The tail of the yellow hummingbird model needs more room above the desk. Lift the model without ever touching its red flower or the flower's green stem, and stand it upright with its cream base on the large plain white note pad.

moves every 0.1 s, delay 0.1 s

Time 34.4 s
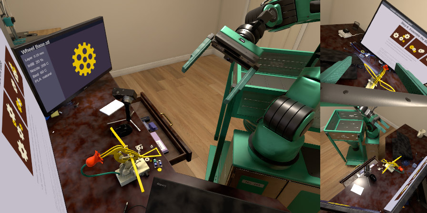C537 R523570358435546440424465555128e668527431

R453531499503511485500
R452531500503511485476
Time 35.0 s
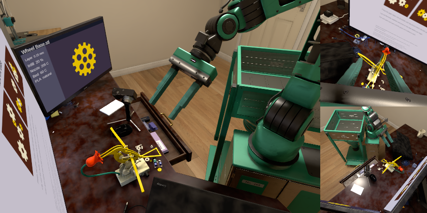C537 R496588356441568457429483569065e635504412

R454531498502511486500
R454531499503511485500
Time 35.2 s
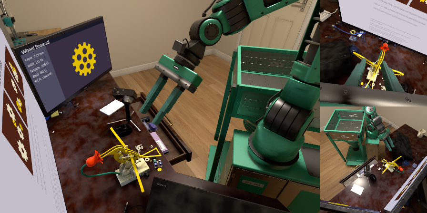C537 R487594356445575462434489574045e622499402

R458529499503511486500
R461526499502510487500
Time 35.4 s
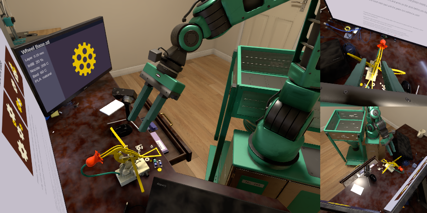C537 R475602355453583470440495580045e600497382

R470520500502508490500
R476517500502506492500
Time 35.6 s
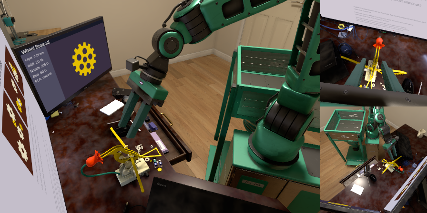C537 R470606354457586473444498583045e593498376

R485511501501504495500
hold
